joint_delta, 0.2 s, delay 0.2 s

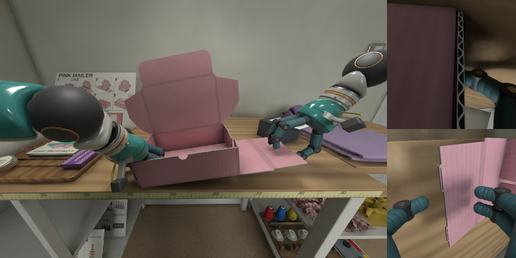R joints 58 67 -50 87 108 -70 -66, 497 -239 61, 0 55 -84, 1 84 55, 56, tips 0 -37 136, 12 36 137, -12 36 137. L joints 61 54 -68 117 30 -67 -3, 505 126 12, 59 -15 -79, 0 98 -18, 4, tips 0 10 129, 12 -11 129, -12 -11 131. Torso joints 473. Base. Head 0 22. Camera 200 -1 243, 93 0 -37, 0 -100 0

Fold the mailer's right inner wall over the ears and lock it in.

R529483478537477526562501i500500500m500500500 L503498499500497493502496t500483486i500512492m500517490 T499 B500500500 E501500
